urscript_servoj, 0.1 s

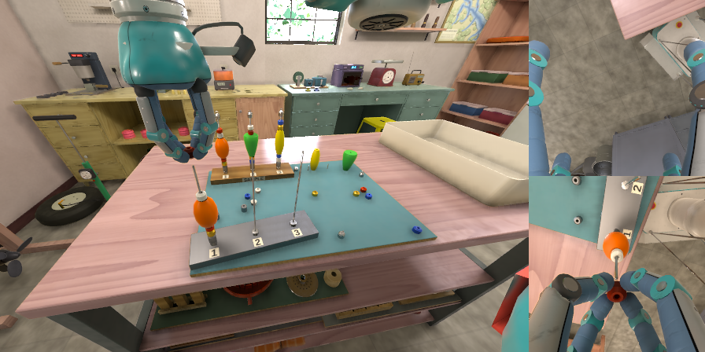R joints 76 34 -65 107 84 -97 -44, 388 -72 238, 0 0 -100, -64 76 0, 12, tips 0 -13 124, 13 0 124, 0 13 124, -14 0 124. L joints 88 60 -59 91 -79 107 -37, 476 258 403, 0 0 -100, 0 -100 0, 126, tips 0 73 123, 73 0 123, 0 -73 123, -73 0 123. Torso joints 589. Base. Head -32 34. Camera 151 -46 341, 70 -43 -57, -52 -85 0
servoj([1.3334, 0.5848, -1.1319, 1.8672, 1.4670, -1.6911, -0.7602]) # right
rq_move(230) # right
set_thumb([0.000, -0.013, 0.124]) # right
set_index([0.013, 0.000, 0.124]) # right
set_middle([0.000, 0.013, 0.124]) # right
set_ring([-0.014, 0.000, 0.124]) # right
servoj([1.5422, 1.0471, -1.0288, 1.5952, -1.3732, 1.8620, -0.6456]) # left
rq_move(0) # left
set_thumb([0.000, 0.073, 0.123]) # left
set_index([0.073, 0.000, 0.123]) # left
set_middle([0.000, -0.073, 0.123]) # left
set_ring([-0.073, 0.000, 0.123]) # left
set_torso([0.589])
set_base([0.000, 0.000, 0.0000])
set_head([-0.5507, 0.6013])

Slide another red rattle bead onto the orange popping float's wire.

servoj([1.3278, 0.5875, -1.1351, 1.8681, 1.4614, -1.6868, -0.7638]) # right
rq_move(255) # right
set_thumb([0.000, -0.010, 0.122]) # right
set_index([0.009, 0.000, 0.123]) # right
set_middle([0.000, 0.008, 0.122]) # right
set_ring([-0.012, 0.000, 0.123]) # right
set_base([0.000, 0.000, -0.0002])
set_head([-0.5495, 0.6011])
